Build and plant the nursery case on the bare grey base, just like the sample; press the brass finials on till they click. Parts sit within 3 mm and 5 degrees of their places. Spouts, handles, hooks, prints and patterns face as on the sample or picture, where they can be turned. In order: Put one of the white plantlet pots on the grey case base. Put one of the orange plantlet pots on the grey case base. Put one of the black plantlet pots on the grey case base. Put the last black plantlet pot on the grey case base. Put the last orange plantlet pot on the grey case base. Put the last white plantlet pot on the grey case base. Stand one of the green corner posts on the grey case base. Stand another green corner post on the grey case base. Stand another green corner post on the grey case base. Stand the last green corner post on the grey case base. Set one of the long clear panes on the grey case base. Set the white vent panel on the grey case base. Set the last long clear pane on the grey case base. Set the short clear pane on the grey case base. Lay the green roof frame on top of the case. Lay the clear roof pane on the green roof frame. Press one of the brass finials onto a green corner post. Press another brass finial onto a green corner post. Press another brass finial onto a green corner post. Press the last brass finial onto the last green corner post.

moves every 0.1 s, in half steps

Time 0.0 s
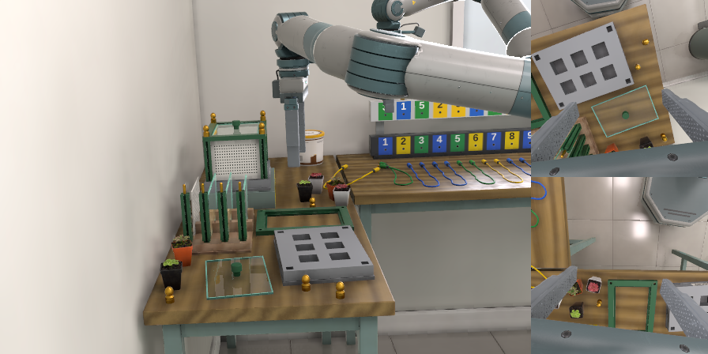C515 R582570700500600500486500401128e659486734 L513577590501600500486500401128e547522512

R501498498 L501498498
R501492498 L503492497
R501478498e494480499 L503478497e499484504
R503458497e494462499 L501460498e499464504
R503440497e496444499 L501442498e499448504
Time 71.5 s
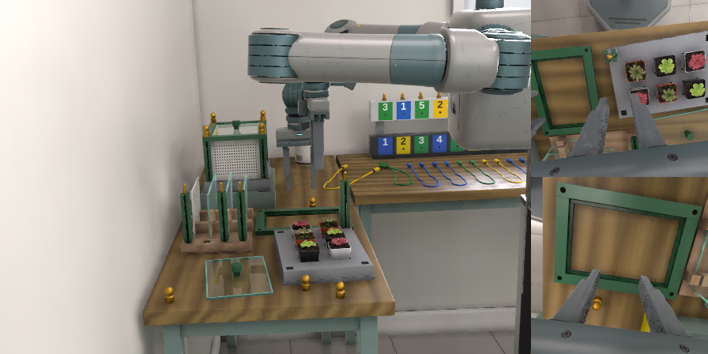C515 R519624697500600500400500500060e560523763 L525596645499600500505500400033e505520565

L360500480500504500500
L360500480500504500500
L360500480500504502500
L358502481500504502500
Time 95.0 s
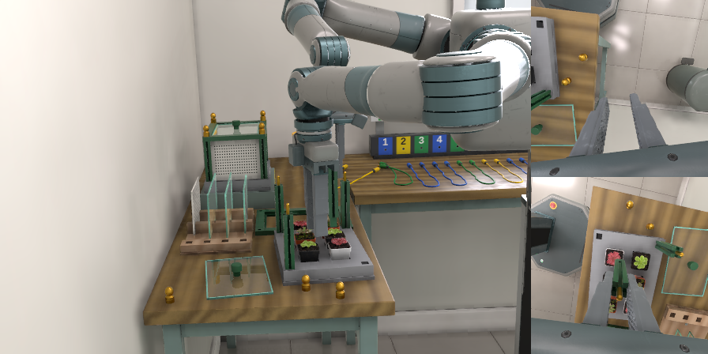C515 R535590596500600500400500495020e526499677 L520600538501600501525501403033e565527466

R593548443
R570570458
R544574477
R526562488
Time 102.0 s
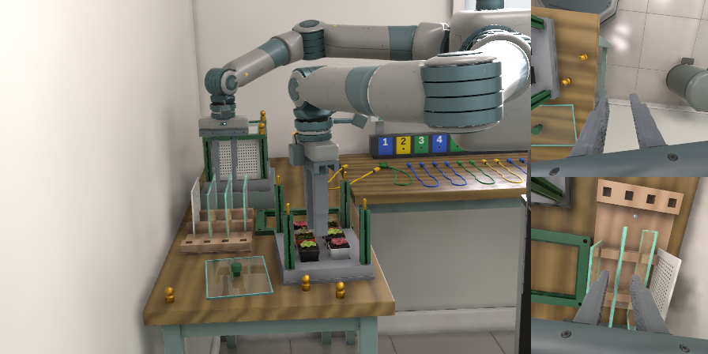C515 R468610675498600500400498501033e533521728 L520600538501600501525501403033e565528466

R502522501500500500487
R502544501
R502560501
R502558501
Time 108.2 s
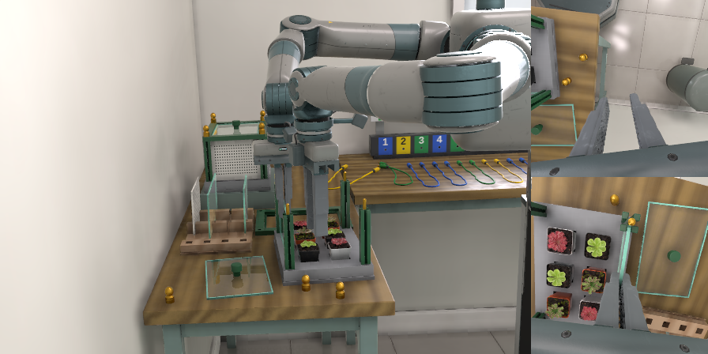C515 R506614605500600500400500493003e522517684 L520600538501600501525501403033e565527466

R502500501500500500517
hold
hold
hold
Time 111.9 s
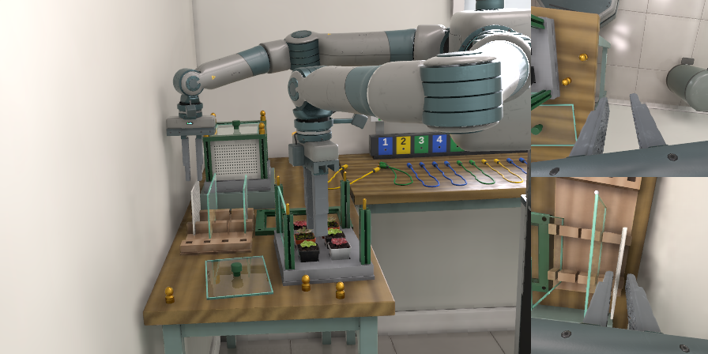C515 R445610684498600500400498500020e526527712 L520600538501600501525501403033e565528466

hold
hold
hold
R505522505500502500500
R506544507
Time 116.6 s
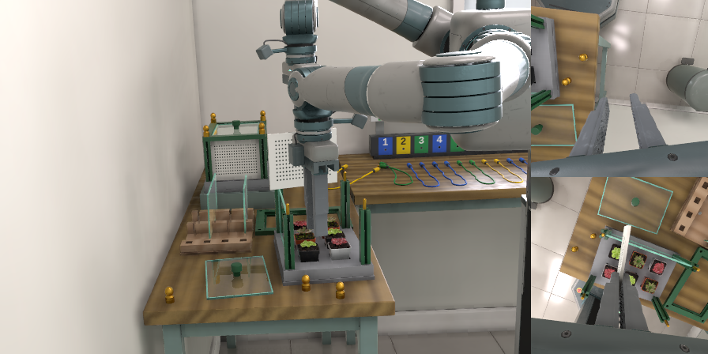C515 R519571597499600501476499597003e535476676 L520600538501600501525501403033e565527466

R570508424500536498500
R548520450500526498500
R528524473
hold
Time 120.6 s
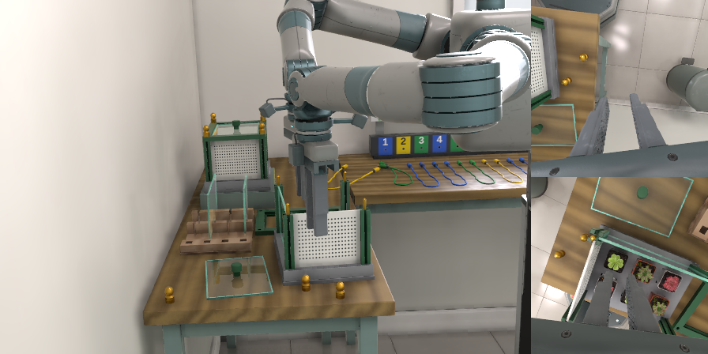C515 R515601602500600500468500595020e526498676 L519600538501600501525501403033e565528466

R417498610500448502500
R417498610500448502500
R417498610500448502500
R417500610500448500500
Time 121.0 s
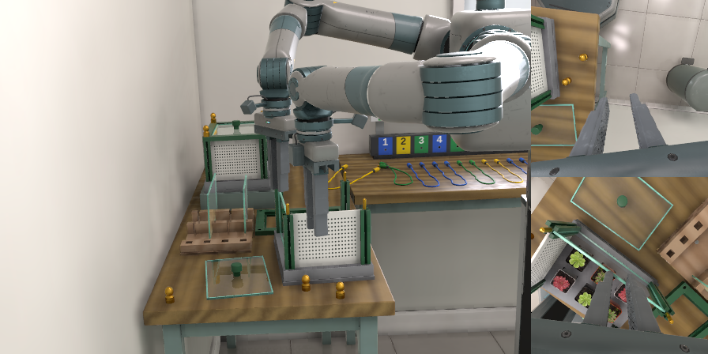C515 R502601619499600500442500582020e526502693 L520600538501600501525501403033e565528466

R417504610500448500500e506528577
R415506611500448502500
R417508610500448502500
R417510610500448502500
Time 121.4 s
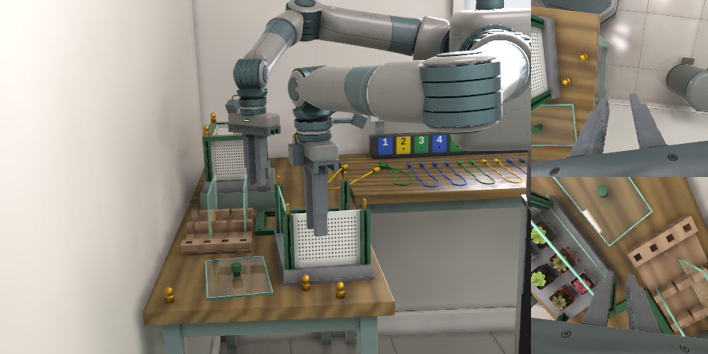C515 R488602636499600500422500562020e527506706 L520600538501600501525501403033e565528466

R417512610502448501500
R417512610502448501500
R417514610502448501500
R417512608500446502500
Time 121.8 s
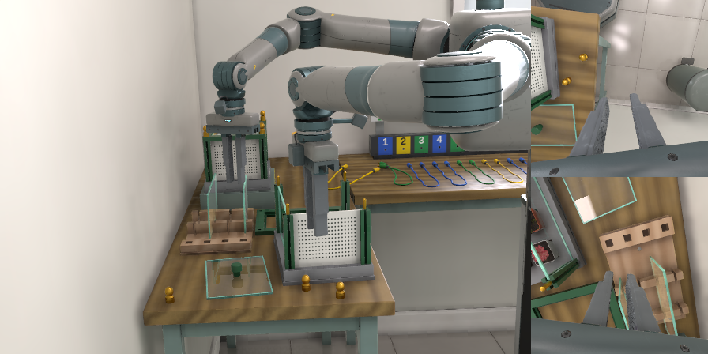C515 R474605653499600500407499538020e528512714 L520600538501600501525501403033e565528466

R417512610500448502500
R419514608500450502500
R424516603500454502500
R438520585500460502500
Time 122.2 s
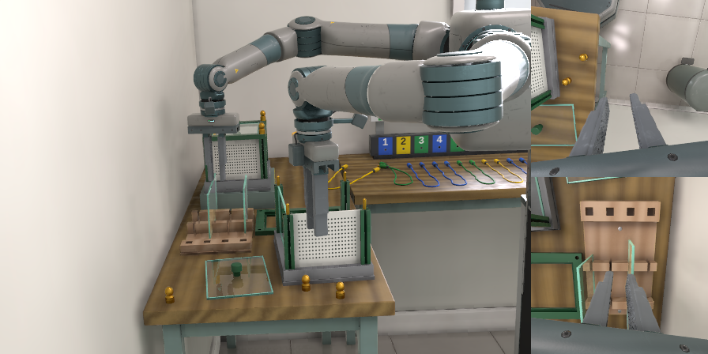C515 R461607669499600499401499512020e529518718 L520600538501600501525501403033e565528466

R457520560500470502500
R475518535502480501500
R490510517
hold
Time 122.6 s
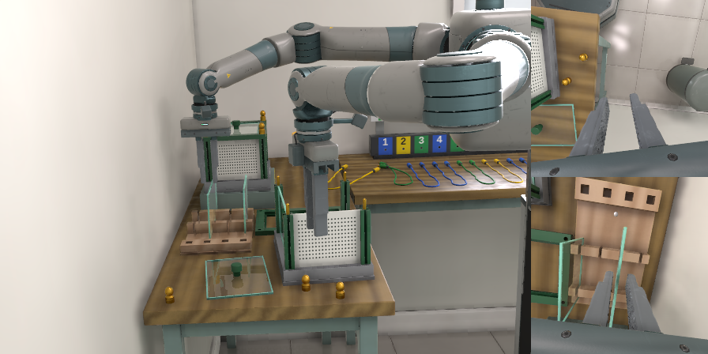C515 R456610675499600500400499501020e528522718 L520600538501600501525501403033e565528466

hold
hold
R503522503499500502500
R503544503
R505560503
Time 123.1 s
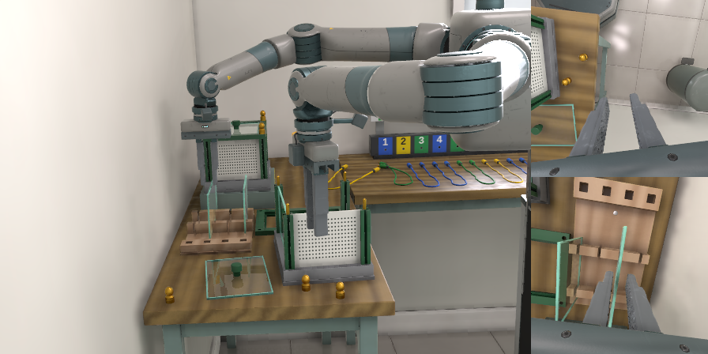C515 R456613675498600500400498500020e528524718 L520600538501600501525501403033e565528466

R503558503
R502540501
hold
hold
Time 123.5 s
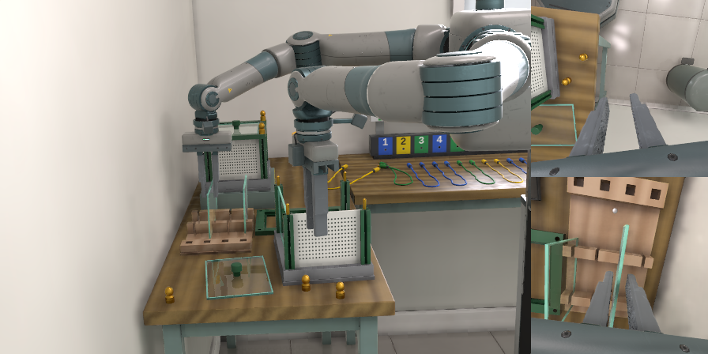C515 R456620675498600500400498500020e528528718 L519600538501600501525501403033e565528466

R504500501
hold
hold
R502498501500500502480
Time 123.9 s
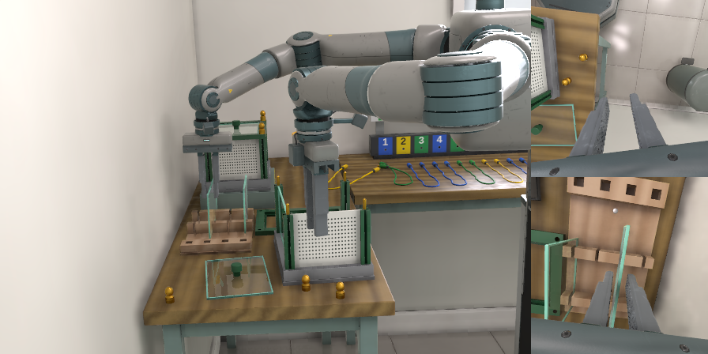C515 R456621675498600500400498500020e528529718 L520600538501600501525501403033e565528466

hold
hold
hold
R502486501e498490492
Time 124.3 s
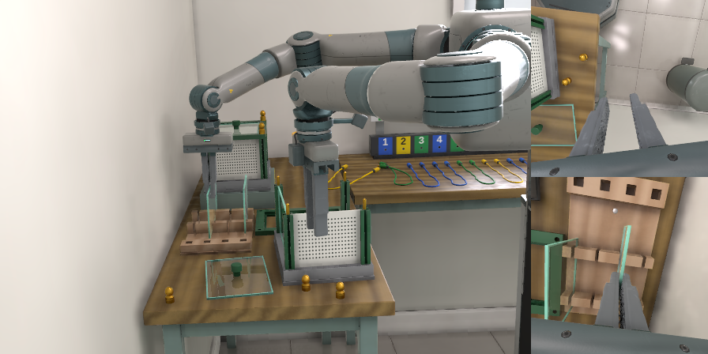C515 R456621675497600500400497500003e528528718 L520600538501600501525501403033e565528466

R502464501
R506432499500500500500
R513402495
R527384485
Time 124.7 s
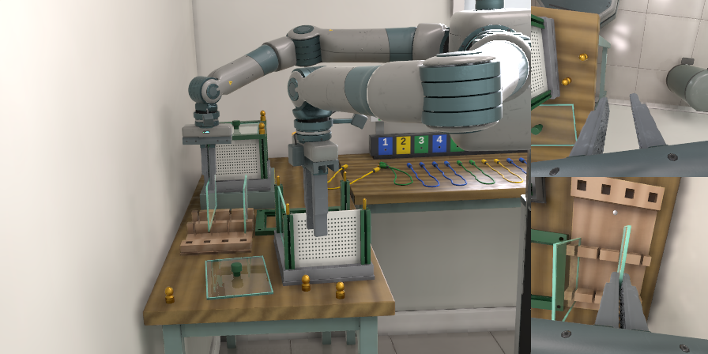C515 R457613675497600500400497500003e529523719 L519600538501600501525501403033e565528466

R548380470
R564384456
R576388447500498498500
R581394444e518426506
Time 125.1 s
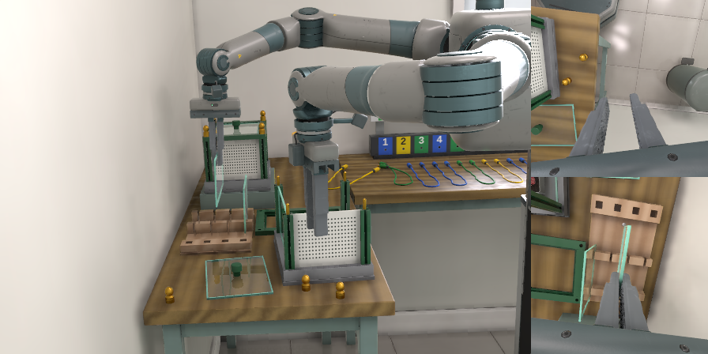C515 R465595669497600500400497500003e532511723 L520600538501600501525501403033e565528466

R586400440500496498500e519426502
R594410436
R601420431
R604430428500498498500
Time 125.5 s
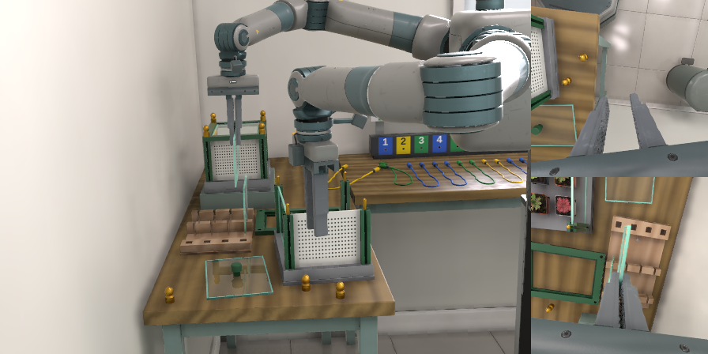C515 R478580659497600500400497499003e535499724 L520600538501600501525501403033e565528466

R607436425
R609444423500498498500
R612454420500498498500e505450468
R614466419501496498500e501454461
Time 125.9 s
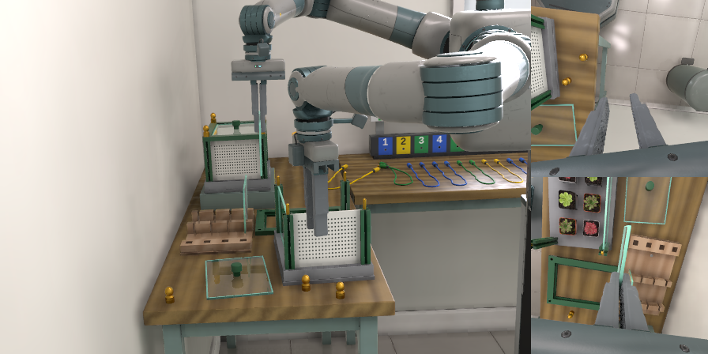C515 R495571647498600500400498498003e537490721 L520600538501600501525501403033e565528466

R616478417e498460455
R618488416e494468450
R618494416500498498500e495470444
R618498416e493472438
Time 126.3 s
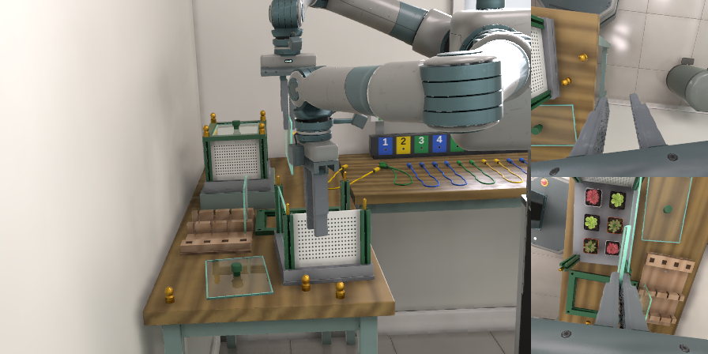C515 R513569633498600500400498496003e537484714 L520600538501600501525501403033e565527466

R618498416500498498500e492472432
R618498418500498498500e492472422
R618498416500496498500e494470415
R614502419
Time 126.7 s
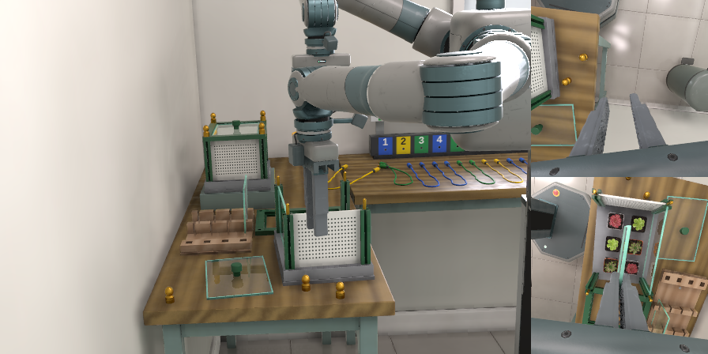C515 R532569620499600500400499495003e536479702 L520600538501600501525501403033e565528466

R606512425
R585524443
R557534464
R531534482
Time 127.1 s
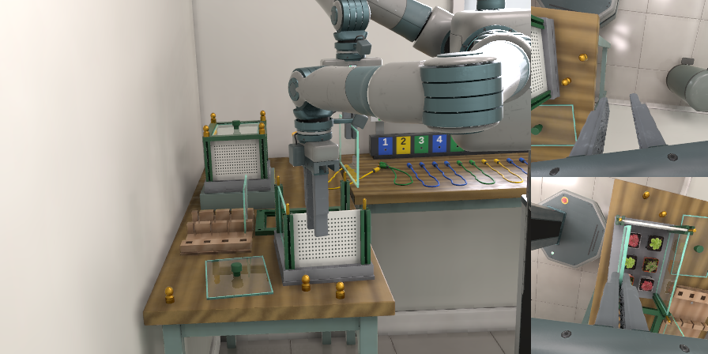C515 R546572610499600500400499494003e536476689 L520600538501600501525501403033e565528466

hold
hold
hold
hold
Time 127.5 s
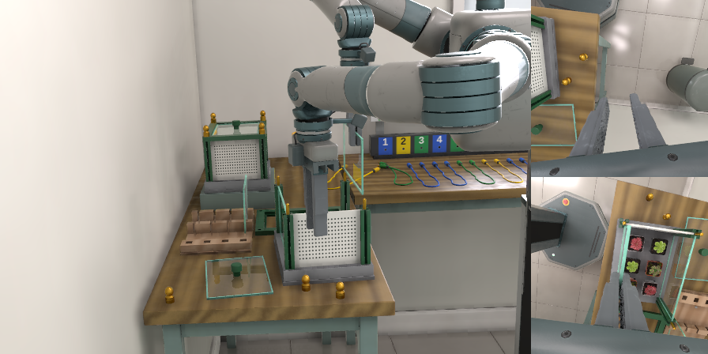C515 R547575609499600500400499494003e535478687 L519600538501600501525501403033e565528466

R504512501500498500500
R504528501500498498500
R504540501
R504542501
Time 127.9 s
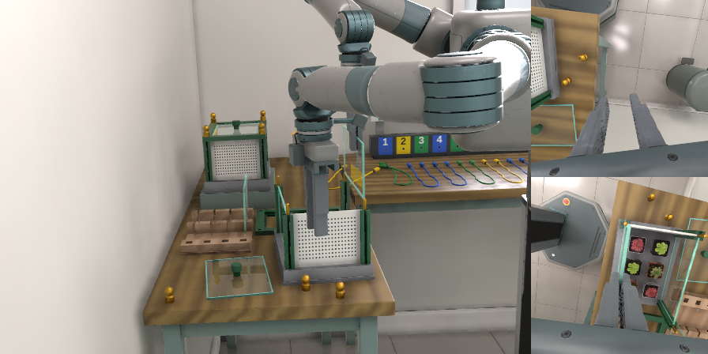C515 R548578609500600499400500493003e533480687 L520600538501600501525501403033e565528466

R502536501
R504534501e490516486
R504540501
R503554503
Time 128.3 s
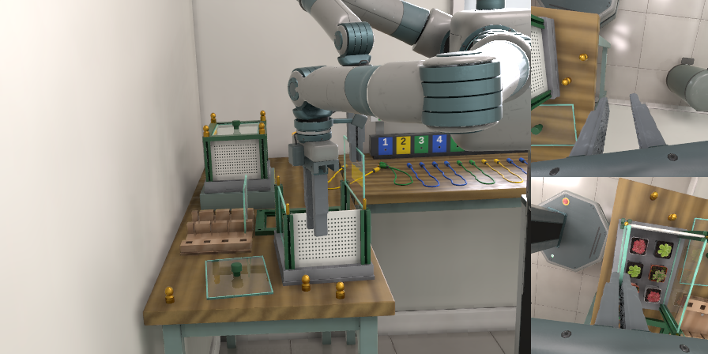C515 R548585608500600499400500493003e532483685 L520600538501600501525501403033e565527466

R503574503
R503590503
R502600501
R502600501e477566471
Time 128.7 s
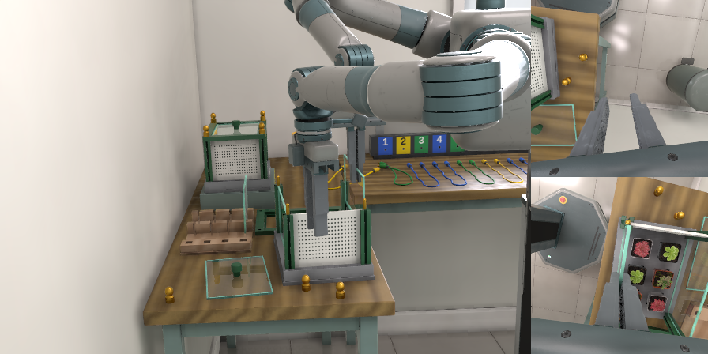C515 R548598609500600500400500493003e528491682 L519600538501600501525501403033e565527466

R502588501e481558474
R503572503
R503554503
R503538503
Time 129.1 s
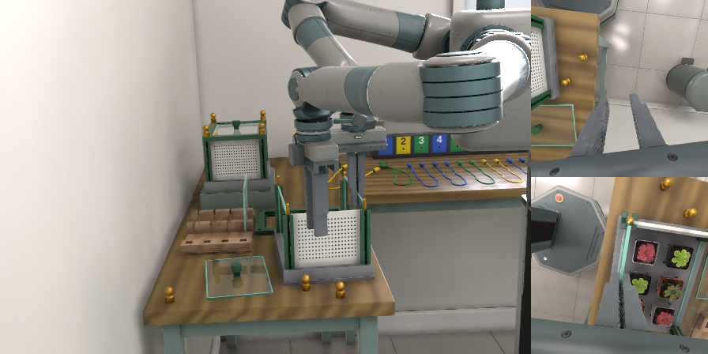C515 R548611609500600500400500493003e525500678 L520600538501600501525501403033e565527466

hold
R502508501
hold
hold
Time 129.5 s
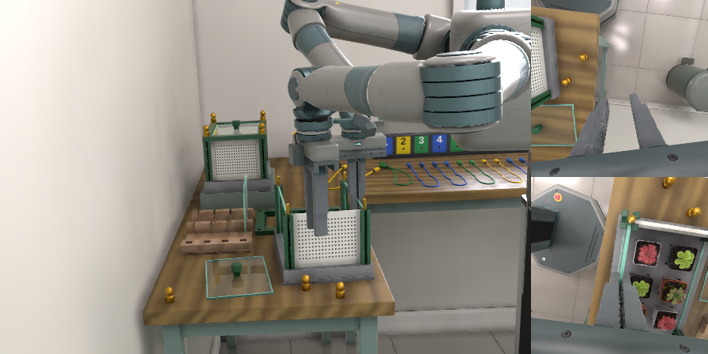C515 R548614609500600500400500493003e525502678 L520600538501600501525501403033e565527466

hold
hold
hold
R502500501
hold
hold
R502498501
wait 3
R502498501500500500517
hold
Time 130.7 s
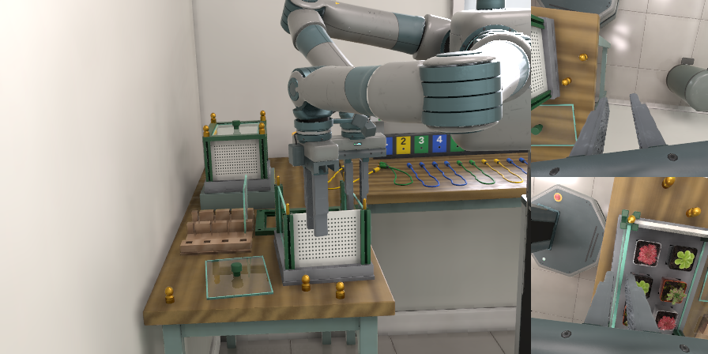C515 R548614609500600500400500493018e525502678 L520600538501600501525501403033e565527466

hold
hold
R502490501
R503468503
R496444509
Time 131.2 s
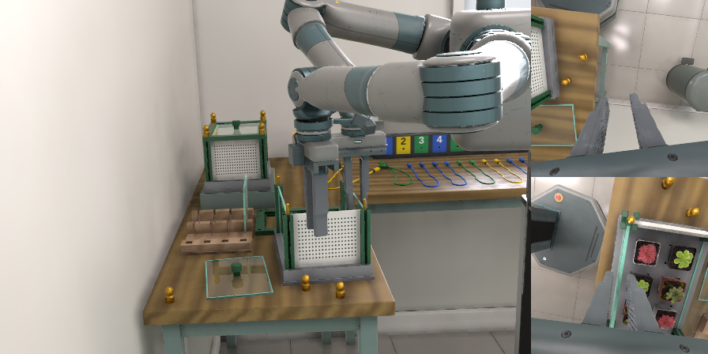C515 R548612609501600500400500493020e525501678 L519600538501600501525501403033e565527466

R480426527
R459424551
R437442579500502502500
R418460598e520478619
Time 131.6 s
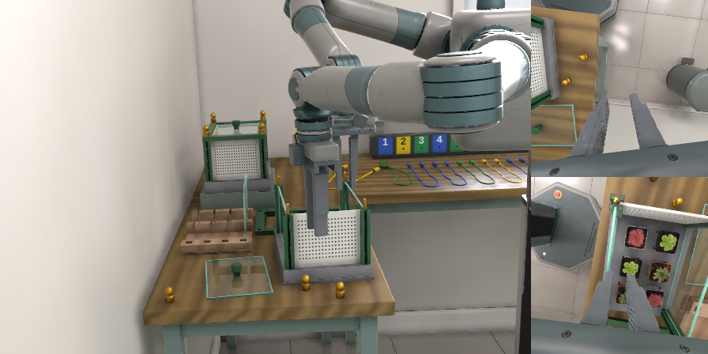C515 R540601616500600499400500494020e527494688 L520600538501600501525501403033e565527466

R409474610e523490620
R404478614500502500500e526496619
R404480614500504502500
R404482614
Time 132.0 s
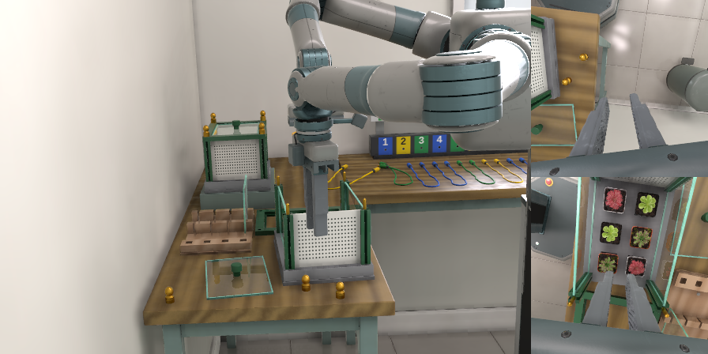C515 R525598634500600499400500495020e531493708 L519600538501600501525501403033e565527466

R404482614
R404488614502502501500
R404500614500504502500
R404516614e523530569
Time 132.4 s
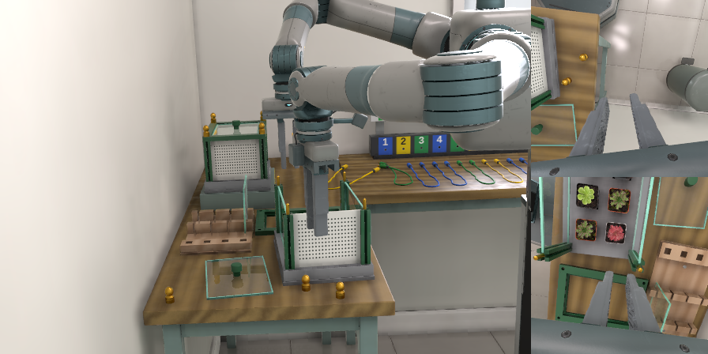C515 R509596651499600500400499497020e536495723 L520600538501600501525501403033e565527466

R406528613500504502500
R406534613
R408538613
R409540608501502504500
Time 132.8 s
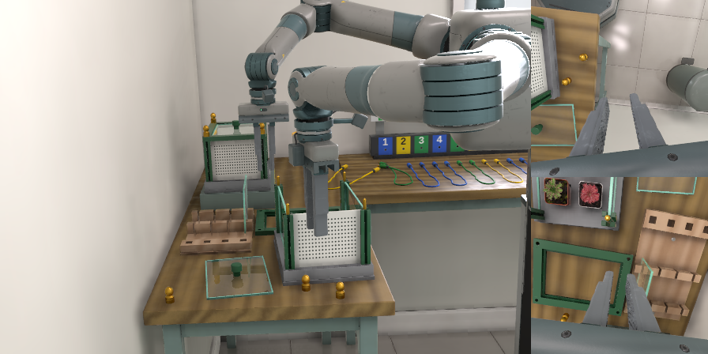C515 R493602668499600499400499498020e539501733 L520600538501600501525501403033e565527466

R414540603
R423540590501504504500
R443538569
R464532546
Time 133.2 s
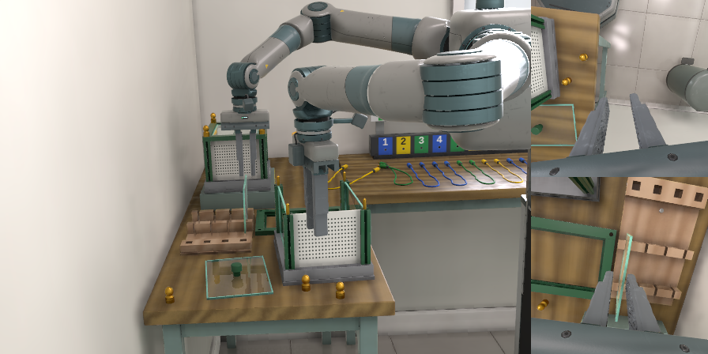C515 R481609682498600500400498500020e540509737 L520600538501600501525501403033e565527466

R481520525
hold
hold
hold
R504522501e491510490
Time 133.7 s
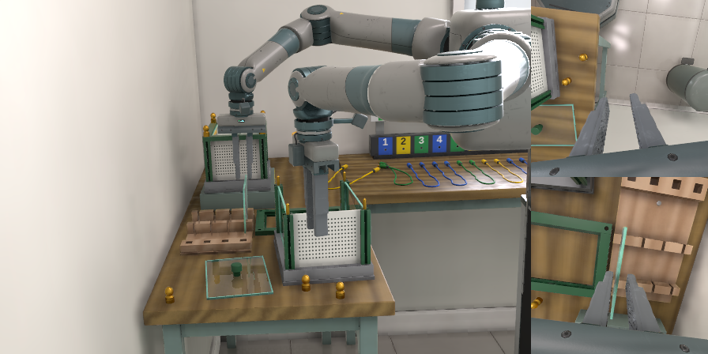C515 R479610684498600500400498500020e539511738 L520600538501600501525501403033e565527466

R504544501
R504558501
R502556501500500500500
R502538501
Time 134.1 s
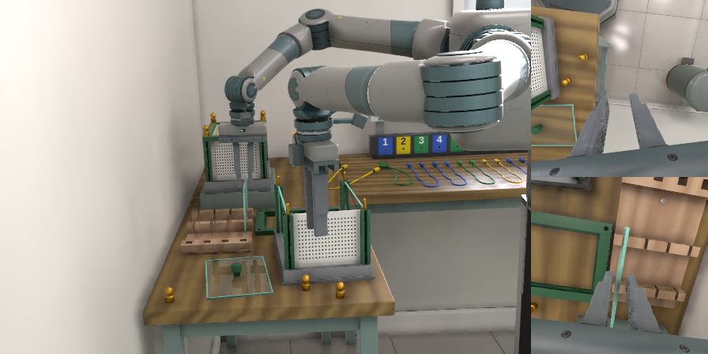C515 R480618684498600500400498500020e538515737 L519600538501600501525501403033e565527466

hold
hold
hold
hold
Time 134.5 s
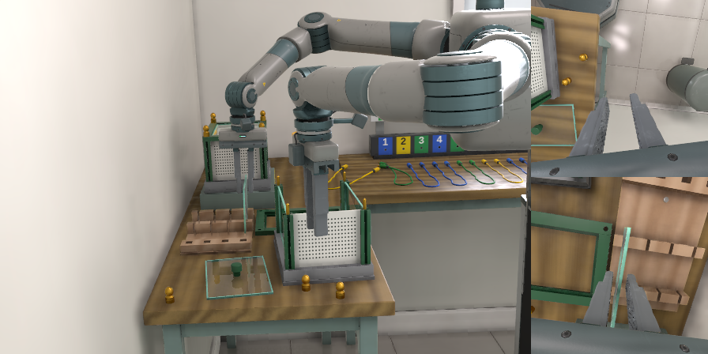C515 R480621684498600500400498500020e538516736 L520600538501600501525501403033e565527466

R502500501500500500480
hold
hold
hold
R504486501
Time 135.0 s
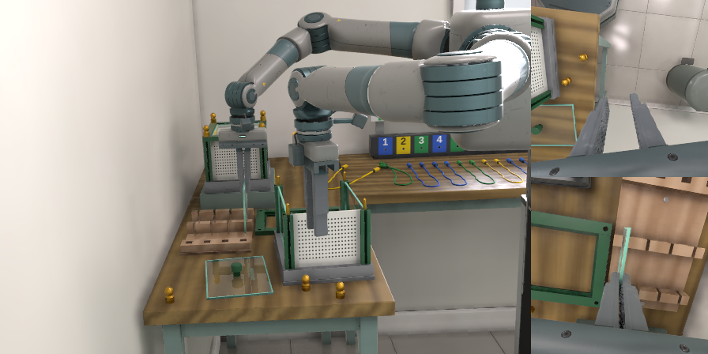C515 R480621684498600500400498500003e538516736 L520600538501600501525501403033e565527466

R504462501
R506440501500494500500
R511424495500486500500
R521424487500474500500
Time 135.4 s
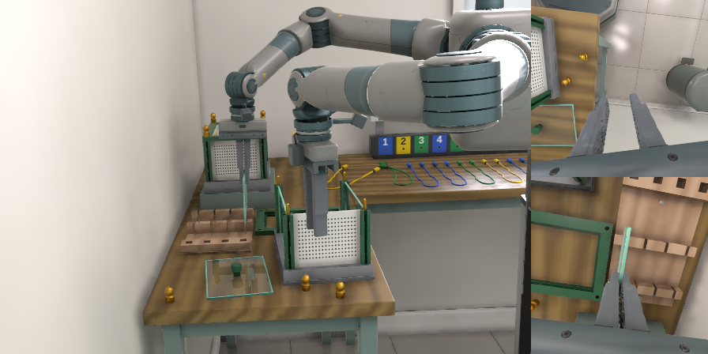C515 R480613683497600500400497497003e539512737 L519600538501600501525501403033e565527466

R537430475501460498500
R545438465501454498500
R552446459501452498500e505466495
R553450456500450498500e504466493
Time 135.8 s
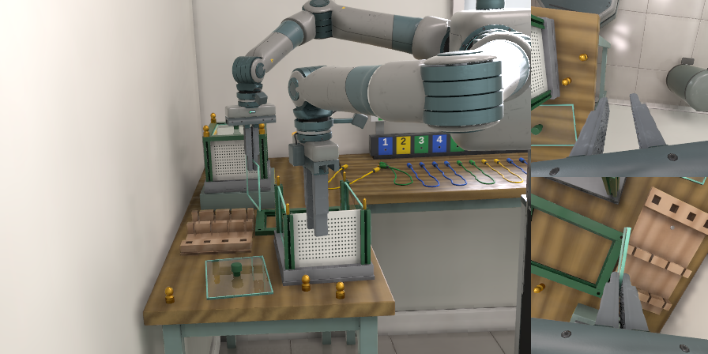C515 R487603678498600501404498473003e541506738 L520600538501600501525501403033e565527466

R553454456500448498500
R552456459500448498500
R552458461500448498500
R550458461500450500500
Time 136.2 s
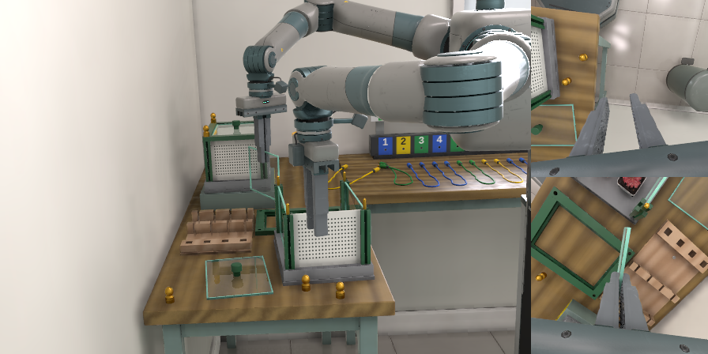C515 R495596671499600500415499447003e542501737 L520600538501600501525501403033e565528466

R550458461500450500500
R550458461500450500500
R550458459501450498500
R550458459501448498500e498474484
